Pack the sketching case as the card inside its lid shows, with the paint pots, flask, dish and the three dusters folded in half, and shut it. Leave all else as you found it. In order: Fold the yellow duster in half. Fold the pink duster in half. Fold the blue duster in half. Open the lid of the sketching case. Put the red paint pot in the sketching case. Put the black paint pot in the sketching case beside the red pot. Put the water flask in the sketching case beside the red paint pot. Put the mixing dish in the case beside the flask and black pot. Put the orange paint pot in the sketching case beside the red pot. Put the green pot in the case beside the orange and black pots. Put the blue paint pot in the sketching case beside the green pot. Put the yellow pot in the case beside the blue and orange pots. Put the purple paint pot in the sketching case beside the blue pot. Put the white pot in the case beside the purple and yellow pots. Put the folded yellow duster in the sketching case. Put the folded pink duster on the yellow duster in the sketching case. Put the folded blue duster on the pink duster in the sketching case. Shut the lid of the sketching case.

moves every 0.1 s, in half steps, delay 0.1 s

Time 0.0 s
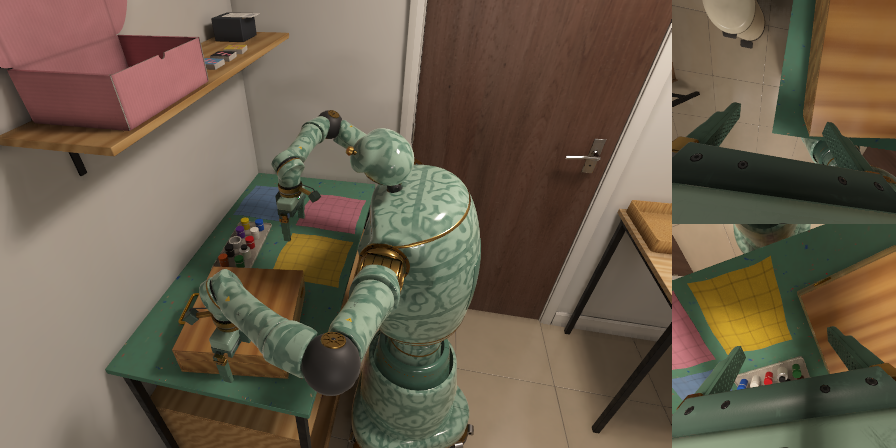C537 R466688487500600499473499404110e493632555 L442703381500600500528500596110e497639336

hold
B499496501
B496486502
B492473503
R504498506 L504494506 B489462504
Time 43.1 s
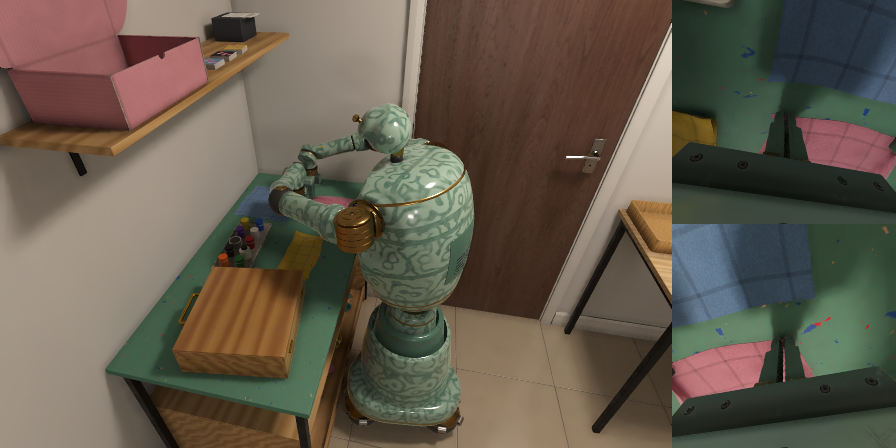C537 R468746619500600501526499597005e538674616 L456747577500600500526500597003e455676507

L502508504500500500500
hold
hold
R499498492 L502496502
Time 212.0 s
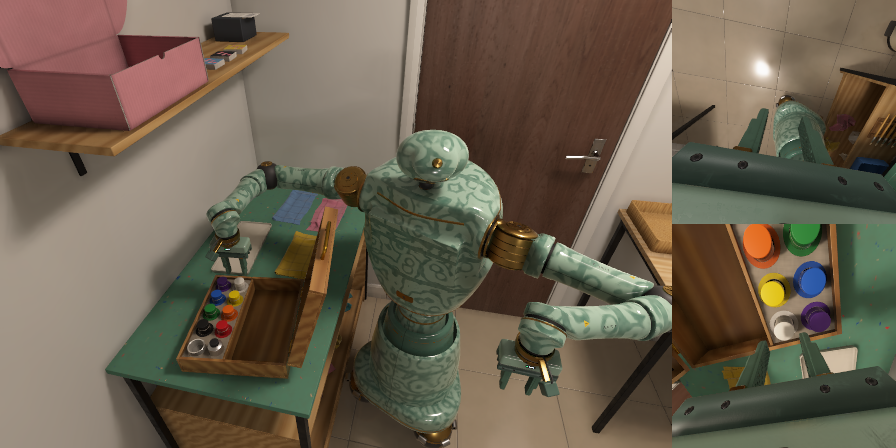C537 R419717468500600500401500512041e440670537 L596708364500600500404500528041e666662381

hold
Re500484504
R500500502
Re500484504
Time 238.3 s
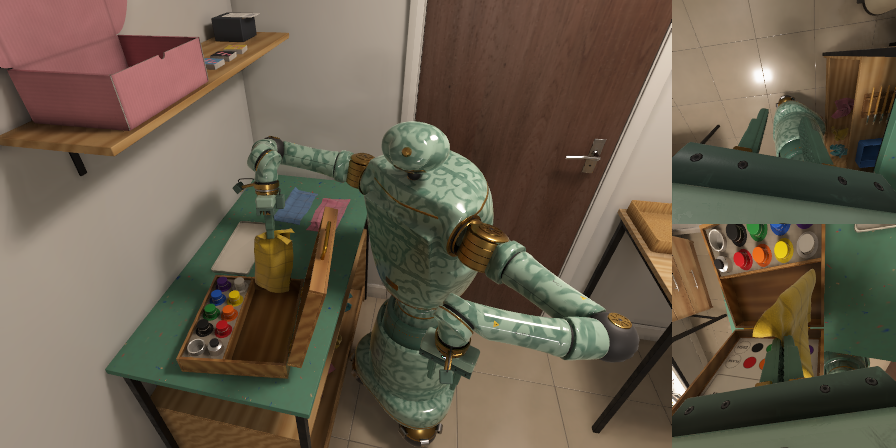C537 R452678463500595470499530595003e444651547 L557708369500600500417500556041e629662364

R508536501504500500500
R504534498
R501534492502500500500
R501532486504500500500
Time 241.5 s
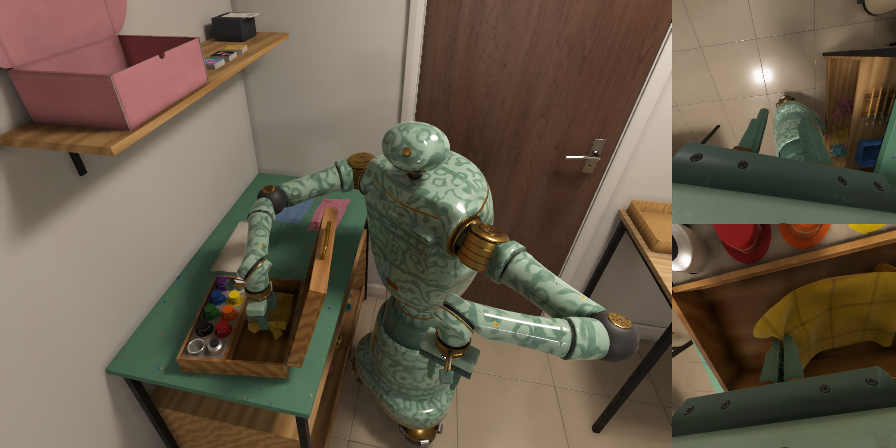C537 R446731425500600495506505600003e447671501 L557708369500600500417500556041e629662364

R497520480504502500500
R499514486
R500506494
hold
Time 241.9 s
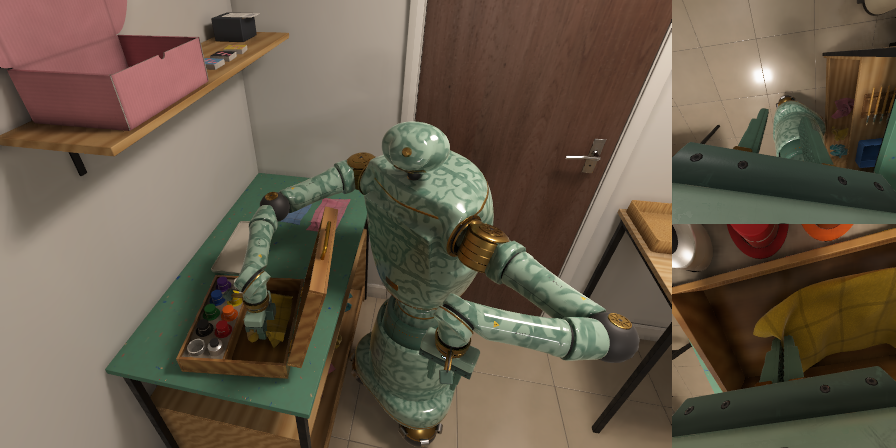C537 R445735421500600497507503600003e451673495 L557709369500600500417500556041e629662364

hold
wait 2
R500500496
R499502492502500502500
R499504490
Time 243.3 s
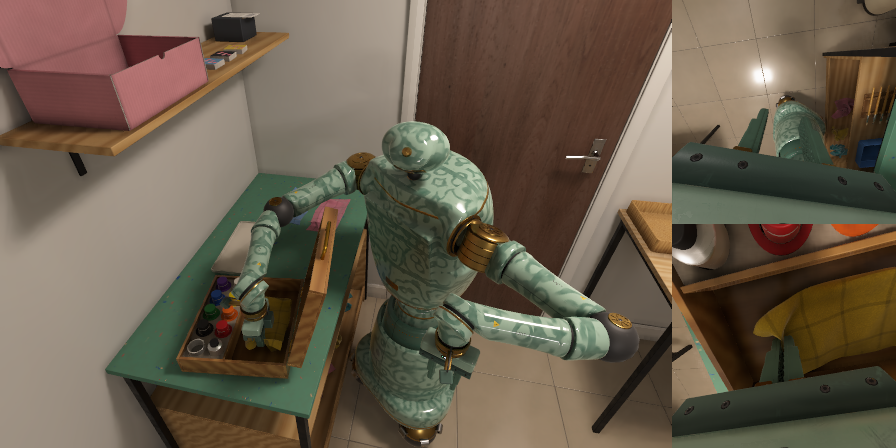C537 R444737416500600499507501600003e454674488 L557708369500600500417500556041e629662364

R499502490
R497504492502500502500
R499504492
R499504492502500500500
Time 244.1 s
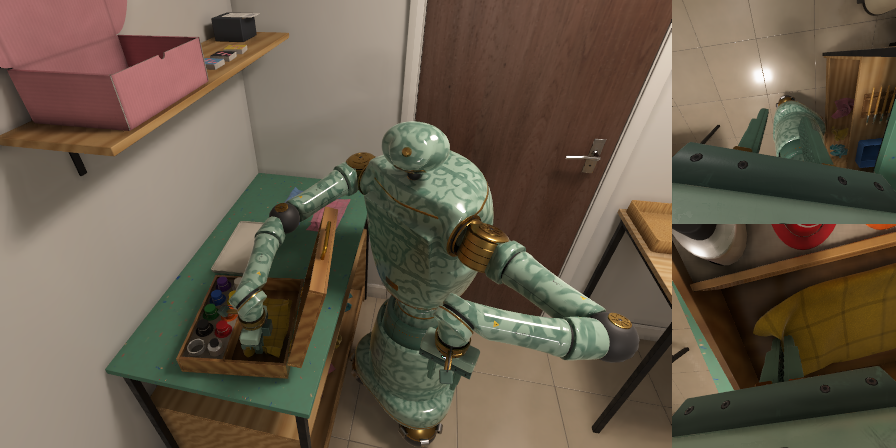C537 R443740412500600502507498600003e460675481 L557708369500600500417500556041e629662364

R499504492502500502500
R500504494504500502500
R500504494
hold
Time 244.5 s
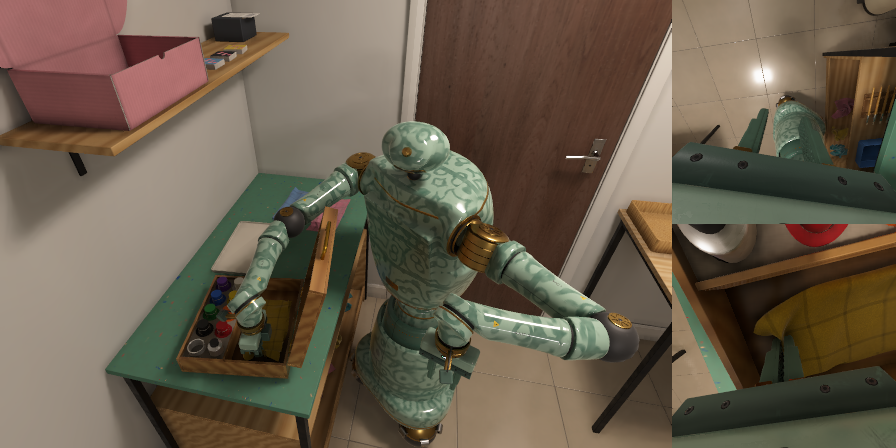C537 R443741410500600505507495600003e464675476 L557708369500600500417500556041e629662364

hold
hold
hold
R500498500500500500510
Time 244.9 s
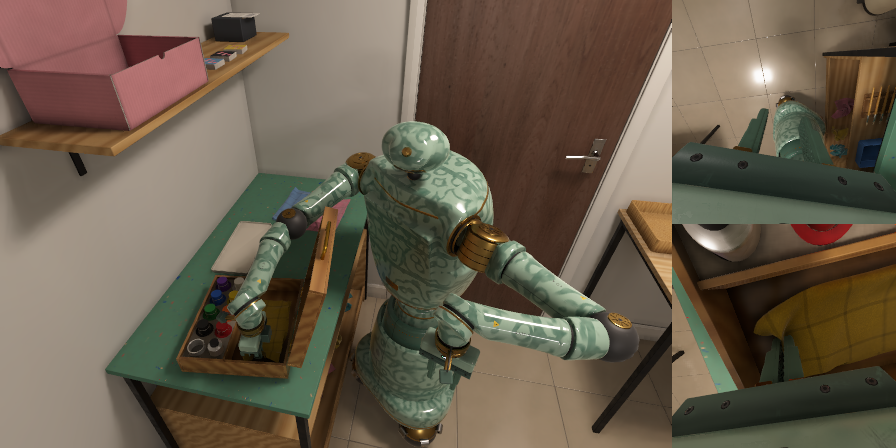C537 R443741410500600505507495600003e465675475 L557708369500600500417500556041e629662364

R500498500498502498500
R500500500496502498509
R500500500494500498500
R502498498492500501500
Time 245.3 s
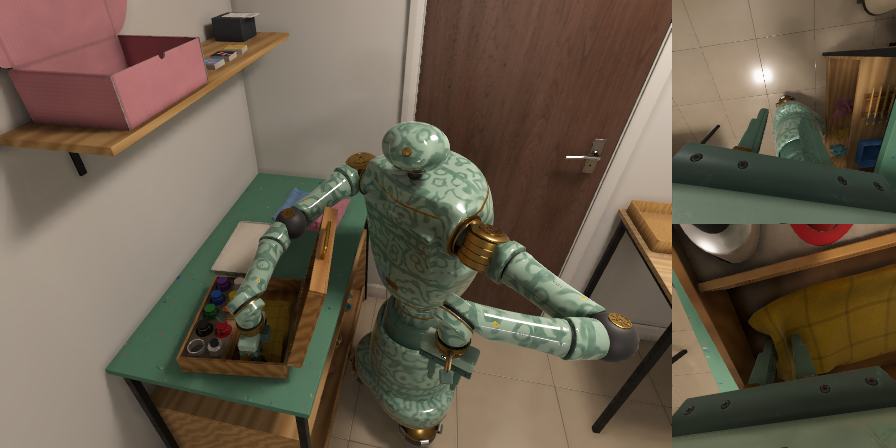C537 R443741410500600503508497600022e465675476 L557708369500600500417500556041e629662364

R500490498492500501500
R500482500492500501500
R500474500490500501500
R498470500490500501503
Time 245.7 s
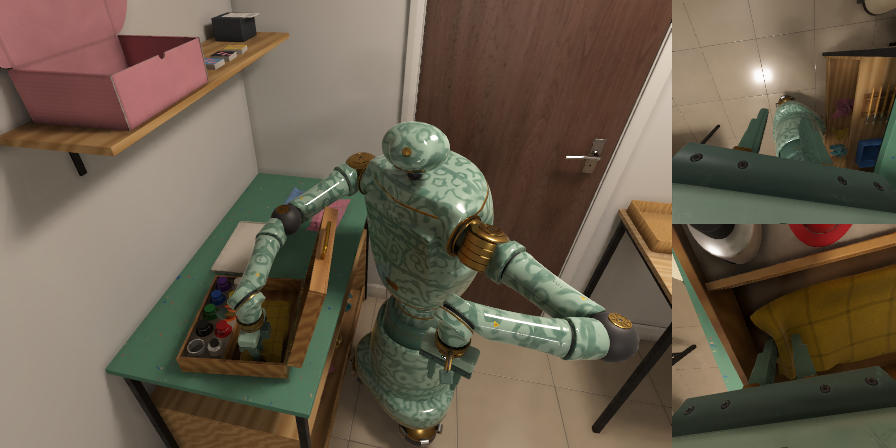C537 R443739409500600497508503600022e461675480 L557708369500600500417500556041e629662364

R498466502492500501500
R498464506496500500504
R499460514498500500500
R500460524500500500504
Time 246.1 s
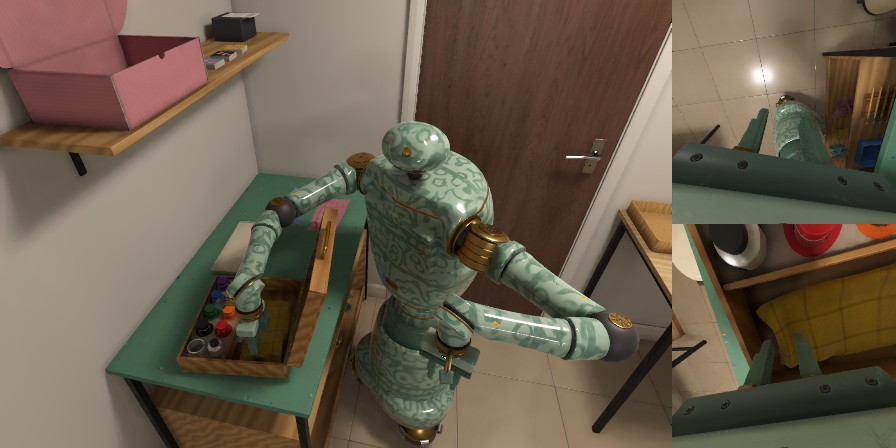C537 R442731410499600492508508599029e456672485 L557708369500600500417500556041e629662364

R499464536
R501472544504500498504
R501480546506500498500
R503486544506500498500
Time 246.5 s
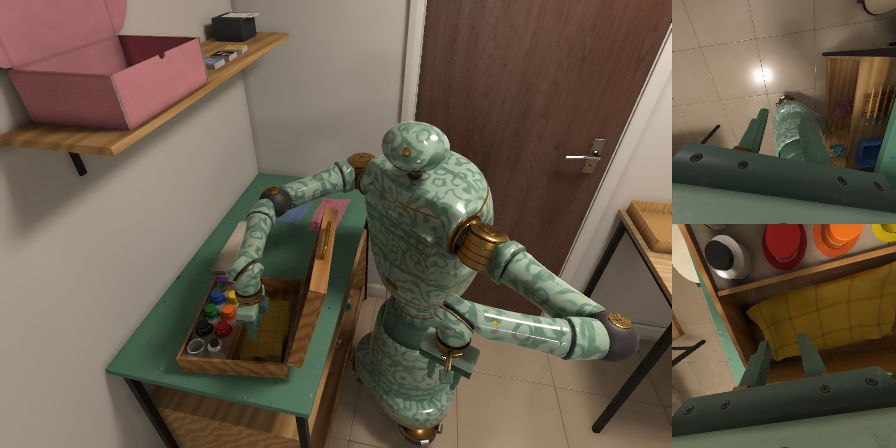C537 R442724418499600493508507599037e451667493 L557708369500600500417500556041e629662364

R503494538506500498500
R502496526504500500500
R503498514
R502498506502500500503
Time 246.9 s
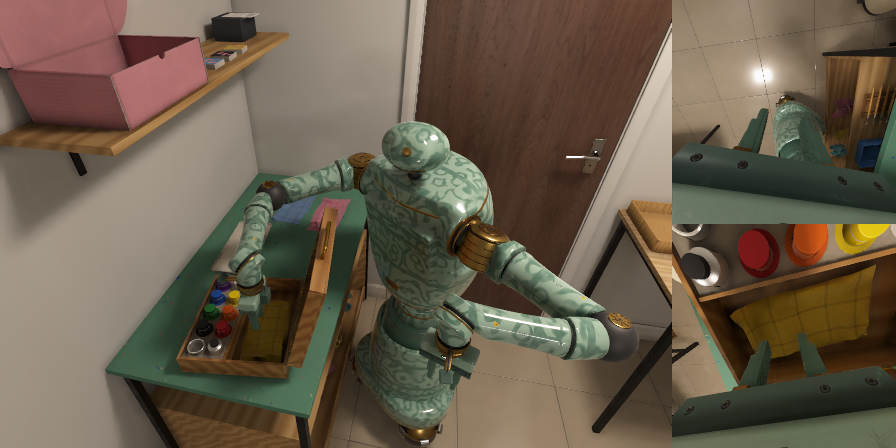C537 R442723425500600496508504600037e448666499 L557708369500600500417500556041e629662364

hold
hold
hold
hold
R501498518
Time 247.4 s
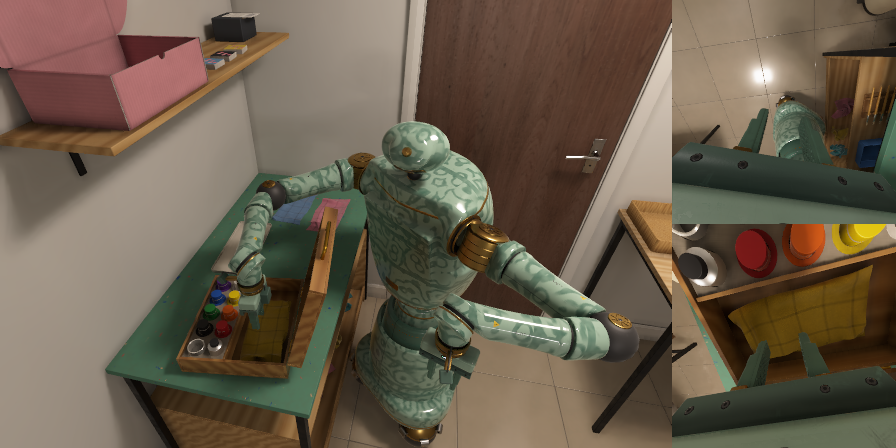C537 R443723425500600497508503600040e448665499 L557708369500600500417500556041e629662364

R501496538500498500500
R502492558502496500500
R503492570
R503492576502498498500
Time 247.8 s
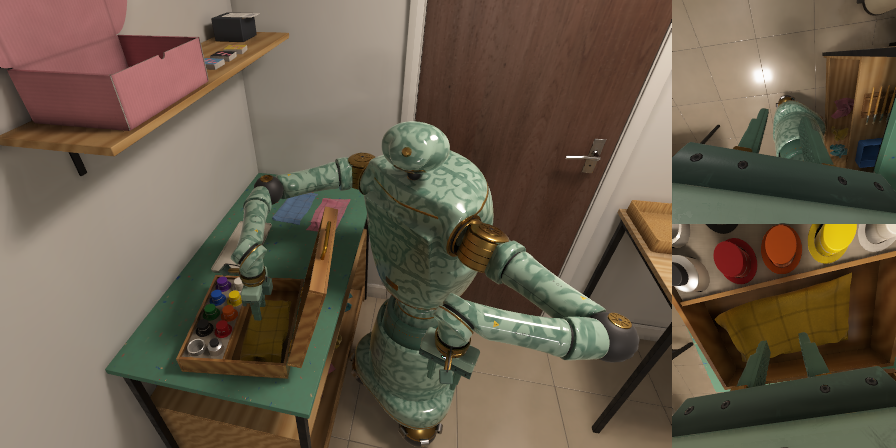C537 R443722434500600497506503600040e445665506 L557708369500600500417500556041e629662364

R504492578502496498500
R502490578504496500500
R502492578504496500503
R503494576
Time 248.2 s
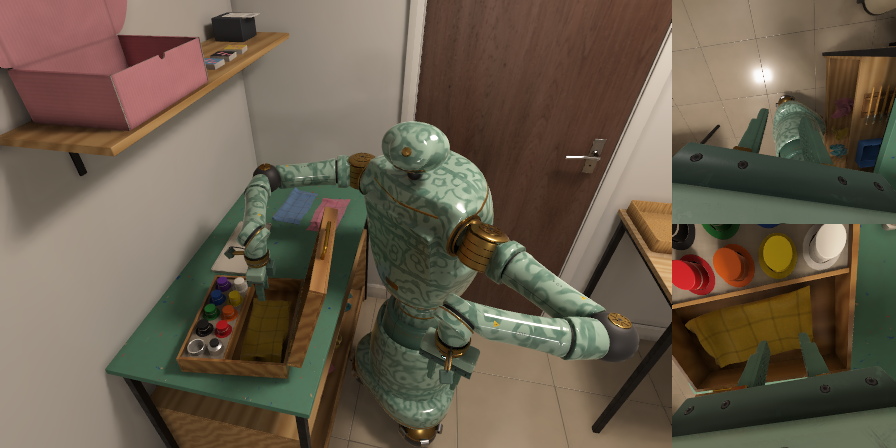C537 R443720451499600499504501600040e442663522 L557708369500600500417500556041e629662364

R501494576504496498500
R499496576504494498500
R500498578502494498500
R499500576500496500500
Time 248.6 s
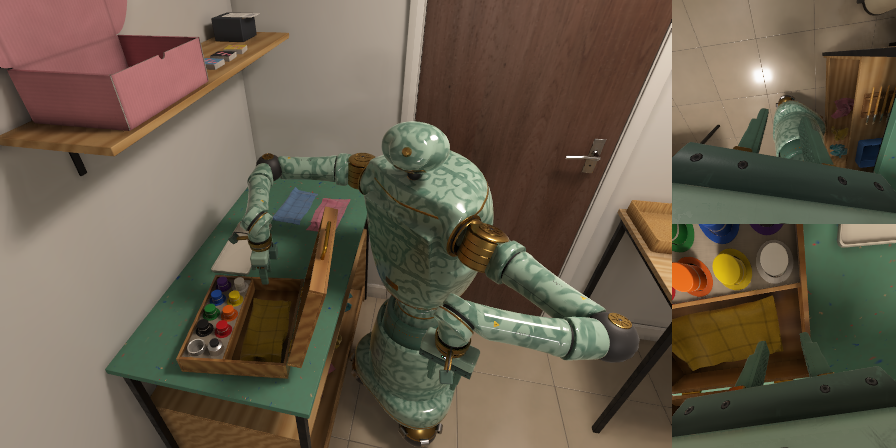C537 R443719467500600500500500600043e442662538 L557708369500600500417500556041e629662364

R499502576500496500500
R499502576502494500500
R497502576502494498500
R497500576500494498500
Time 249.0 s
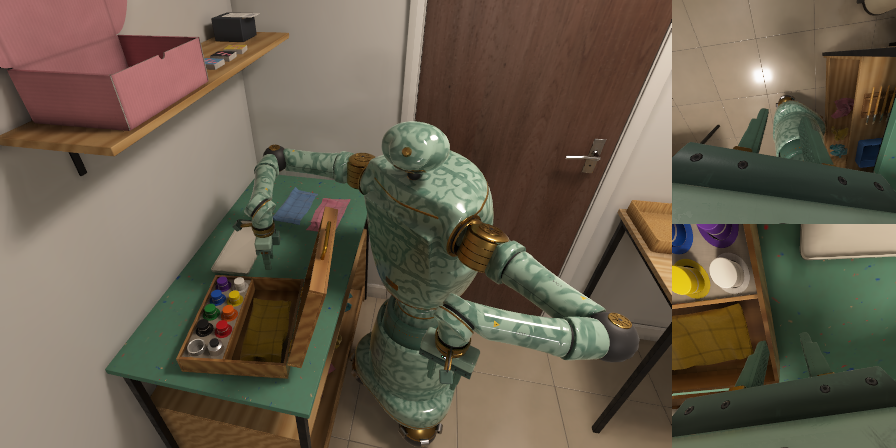C537 R442720484500600500496500600043e445662554 L557708369500600500417500556041e629662364

R497500576500494500500
R499502576502494500500
R499502576502494500500
R497502576500494500500
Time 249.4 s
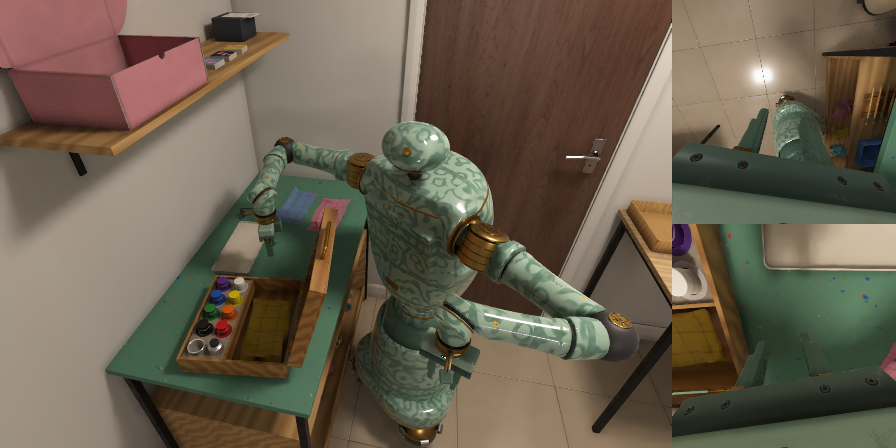C537 R441720500500600500492500600043e452662570 L557708369500600500417500556041e629662364

R497502574500494498500
R500502560
R501500540502498500500
R499500518
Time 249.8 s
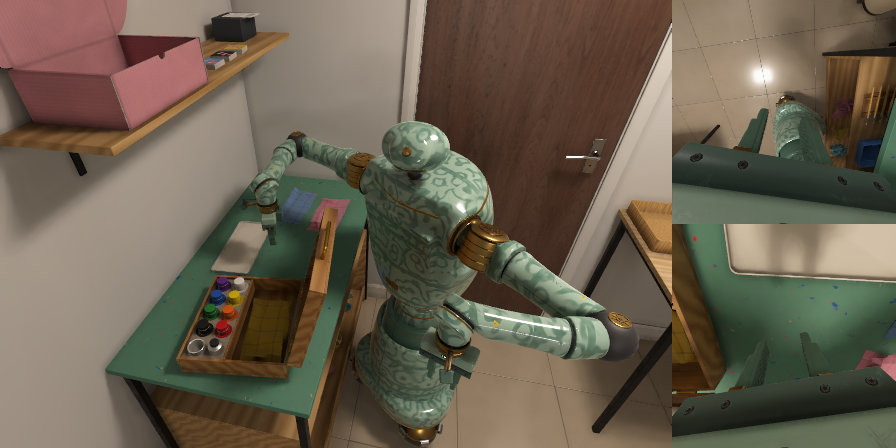C537 R441721514500600499488501599043e462663583 L557708369500600500417500556041e629662364

hold
hold
hold
B499501495
B496504484
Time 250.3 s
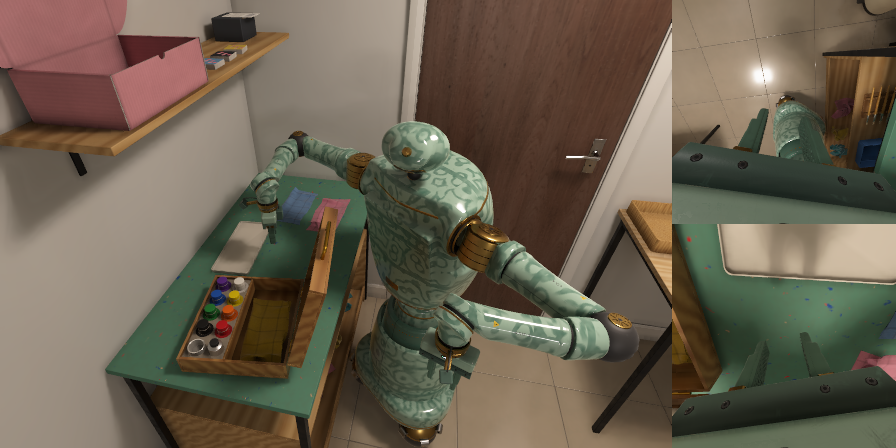C537 R441721516500600500488500599043e463663585 L557708369500600500417500556041e629662364

R502498502 B491508468
B488512454
B485514443
B483516435
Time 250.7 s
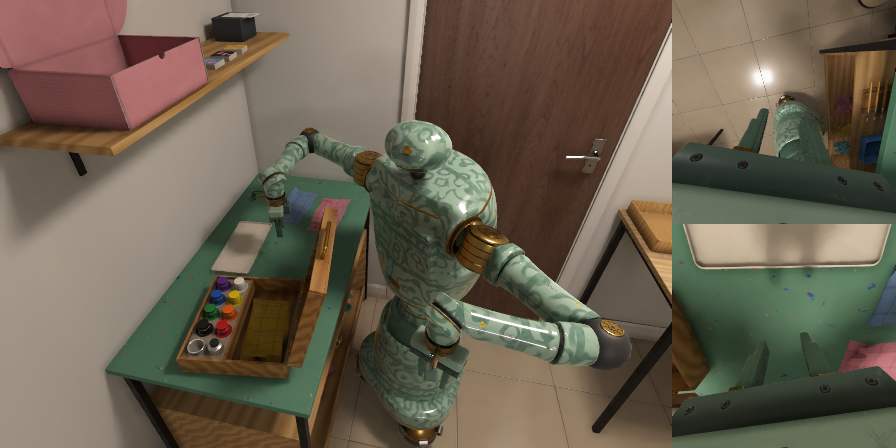C537 R448721527500600500497500600043e477663593 L550708370500600500422500563041e621662358

B483518431
B483517434
B485515442
B488512454
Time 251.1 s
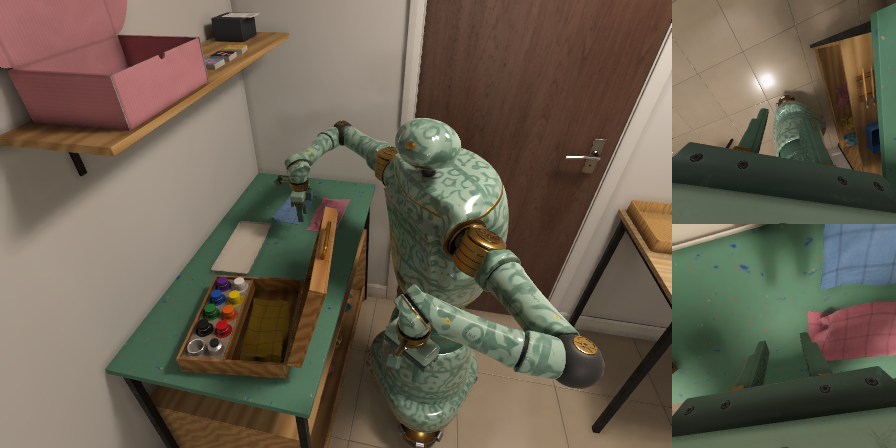C537 R467721549500600500517500599043e508663609 L536708375500600500436500577041e604662350

B491508468
B496503484
hold
hold
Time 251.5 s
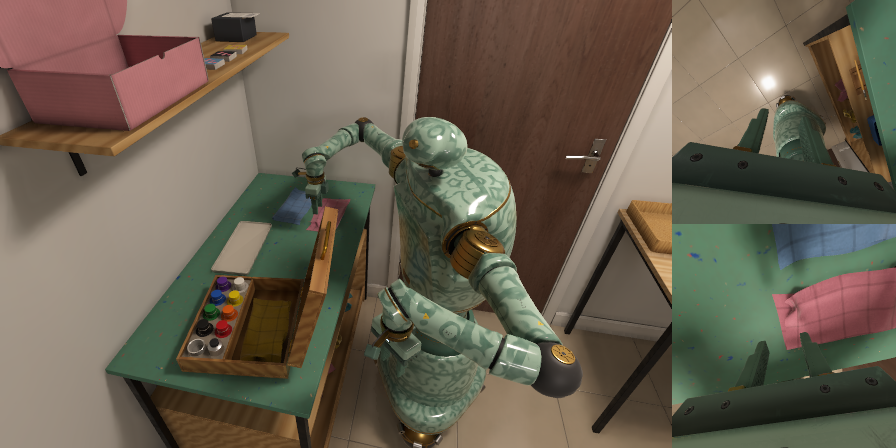C537 R478721559500600500527500596043e525663614 L530708379500600500445500583041e594662347

hold
hold
hold
hold
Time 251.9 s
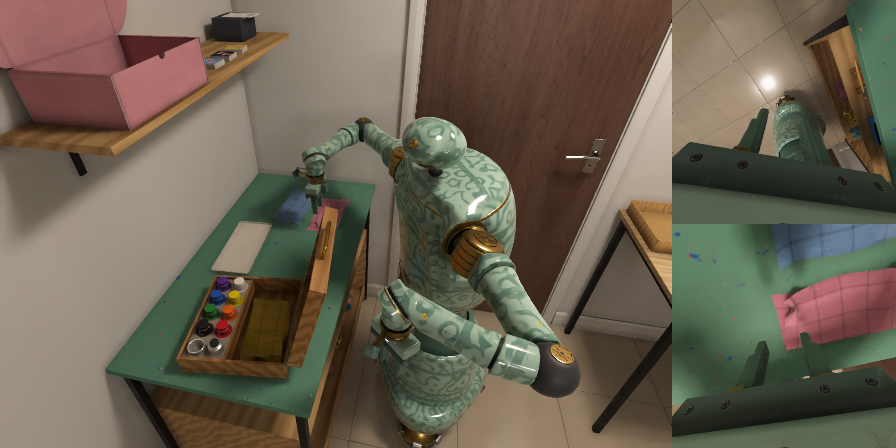C537 R478721559500600500527500596043e525663614 L530708379500600500445500583041e594662347

R502510500
R504520502502500500503
R506532502504500500500
R506538502504500500500
